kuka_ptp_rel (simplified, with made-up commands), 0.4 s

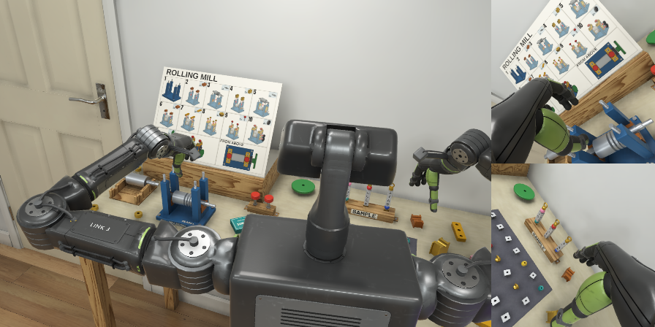R joints 101 69 -83 115 81 -74 34, 471 -277 185, 0 0 -100, 97 23 -1, 96, tips 15 -12 123, 21 106 124, 4 106 125, -13 107 122, -28 104 102. L joints 105 85 -92 115 70 -51 25, 501 377 188, 33 4 -94, -93 19 -31, 50, tips 15 -14 124, 24 -79 125, 6 -79 126, -10 -40 66, -21 -39 60. Torso joints 367. Base. Camera -523 53 821, 85 12 -51, 15 -99 2

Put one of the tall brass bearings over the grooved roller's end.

R: PTP_REL {A1 -0.80, A2 1.19, A3 0.05, A4 -0.54, A5 1.18, A6 1.42, A7 -3.65}
R: GRIP(82.4)
R: SET_thumb({thumb_x 0.1, thumb_y 10.9, thumb_z 1.0})
R: SET_index({index_x 0.0, index_y -10.9, index_z 1.0})
R: SET_middle({middle_x 0.0, middle_y -12.0, middle_z 0.0})
R: SET_ring({ring_x 0.0, ring_y -11.9, ring_z 0.0})
R: SET_little({little_x 0.0, little_y -8.9, little_z 4.0})
